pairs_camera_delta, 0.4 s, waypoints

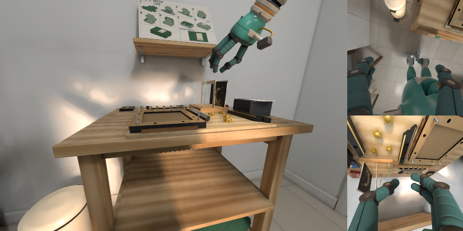R 158 -167 400, -38 56 73, -88 1 -47, 24, tips 0 -21 145, 12 20 147, -12 20 147. L -278 -160 50, 0 97 23, 93 -8 36, 126, tips 0 75 145, 12 -74 147, -12 -74 147. Base. Camera 925, 0 -97 -22

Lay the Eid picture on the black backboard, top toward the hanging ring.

R: position x=+83 y=+5 z=+22 rotation rx=+14.2 ry=+1.7 rz=+2.1 grip=+1 thumb thumb_x=+0 thumb_y=+0 thumb_z=+0 index index_x=+0 index_y=+1 index_z=+0 middle middle_x=+0 middle_y=+1 middle_z=+0 | L: position x=+0 y=+0 z=+0 rotation rx=+0.0 ry=+0.0 rz=+0.0 | base forward=+0 left=+0 turn_left=+0.0
